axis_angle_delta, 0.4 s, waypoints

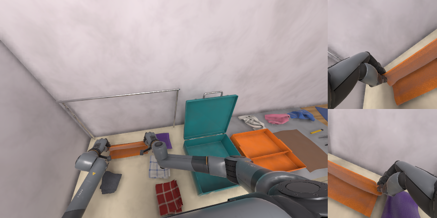R 526 46 100, 23 35 -91, 97 0 24, 0, tips 16 38 124, 24 51 125, 6 50 126, -13 48 121. L 527 299 99, 25 0 -97, -97 -1 -25, 0, tips 16 -39 124, 24 -52 125, 6 -51 125, -13 -48 121. Base. Head -10 45. Camera 130 -14 802, 70 -12 -71, -17 -98 0

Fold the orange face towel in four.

right position: -1.9 0.0 -2.4; rotation: 0.51 -0.86 0.05 0.2; thumb: 0.2 2.1 -0.8; index: -0.1 -1.2 -0.5; middle: 0.0 -0.8 -0.5; ring: 0.0 0.0 0.0
left position: -1.7 0.1 -2.3; rotation: 0.38 -0.92 -0.05 0.2; gripper: 0.1; thumb: 0.3 -2.4 -0.9; index: -0.1 1.5 -0.6; middle: 0.0 0.6 -0.3; ring: -0.1 -0.1 0.0
base: 0.0 0.0 0.0
